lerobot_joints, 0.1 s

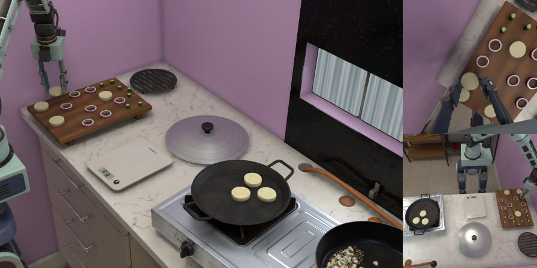R joints -35 44 18 94 -18 41 13, 402 411 106, 4 6 -100, 74 -68 -1, 47. Torso joints 445. Base. Camera -231 -1235 1101, 50 65 -57, 80 -60 2
{"j1.pos": -35.1, "j2.pos": 43.6, "j3.pos": 17.7, "j4.pos": 93.7, "j5.pos": -17.9, "j6.pos": 41.4, "j7.pos": 13.5, "grip.pos": 34, "t1.pos": 444.8, "forward.pos": 0.0, "left.pos": 0.0, "turn_left.pos": 0.0}

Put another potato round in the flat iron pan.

{"j1.pos": -34.9, "j2.pos": 42.2, "j3.pos": 17.8, "j4.pos": 94.0, "j5.pos": -17.3, "j6.pos": 42.4, "j7.pos": 14.0, "grip.pos": 34, "t1.pos": 444.9, "forward.pos": -0.1, "left.pos": 0.1, "turn_left.pos": 0.0}
